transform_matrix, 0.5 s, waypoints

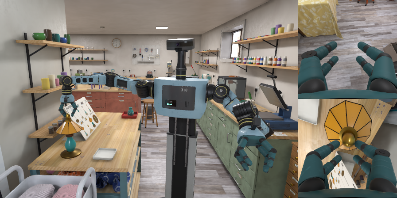R 255 -692 1071, 0 0 -100, 58 -81 0, 29, tips 19 -23 131, 19 23 131, -19 21 130, -19 -21 130. L 597 348 1111, 80 14 -58, 17 -98 0, 41, tips 18 29 131, 19 -29 131, -19 -29 131, -19 29 131. Base. Camera 1234 208 1441, -92 -32 -21, -33 94 1
right matrix: 0.813 0.583 -0.001 0.255 0.583 -0.813 0.003 -0.692 0.001 -0.003 -1.000 1.071; gripper: 0.029; thumb: 0.019 -0.023 0.131; index: 0.019 0.023 0.131; middle: -0.019 0.021 0.130; ring: -0.019 -0.021 0.130
left matrix: 0.569 0.173 0.804 0.597 0.099 -0.985 0.141 0.348 0.816 -0.001 -0.578 1.111; gripper: 0.041; thumb: 0.018 0.029 0.131; index: 0.019 -0.029 0.131; middle: -0.019 -0.029 0.131; ring: -0.019 0.029 0.131
base: 0.000 0.000 0.000

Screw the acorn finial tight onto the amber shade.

right matrix: -0.381 0.924 0.002 0.280 0.924 0.381 0.005 -0.701 0.004 0.003 -1.000 1.071; thumb: 0.019 -0.022 0.131; middle: -0.019 0.022 0.130; ring: -0.019 -0.023 0.131
left matrix: 0.570 0.173 0.804 0.597 0.099 -0.985 0.142 0.348 0.816 -0.001 -0.578 1.110
